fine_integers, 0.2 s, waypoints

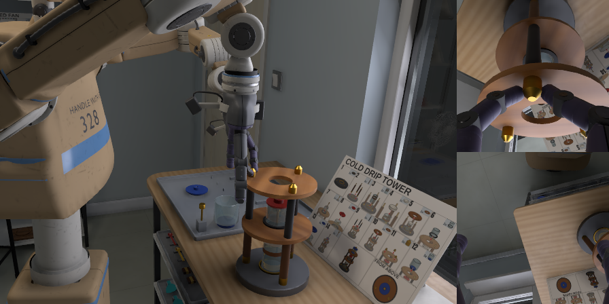R 365 -184 410, 0 0 -100, 0 100 0, 126, tips 0 -74 146, 0 74 147. L 452 139 297, 34 -22 -91, 49 87 -3, 15, tips 0 16 145, 0 -16 146. Base. Camera 274 -857 687, 11 94 -33, 99 -10 5
36526,-18433,41041,-3,-31400,2,12610,0,-7440,14611,0,7366,14673,45179,13938,29660,6791,26552,-1845,1511,0,1566,14523,0,-1605,14594,0,0,0

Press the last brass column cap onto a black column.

36536,-18432,41030,-4,-31396,1,12610,0,-7436,14613,0,7360,14675,45178,13929,29629,6796,26562,-1841,2055,0,1866,14523,0,-1844,14566,-2,2,-1
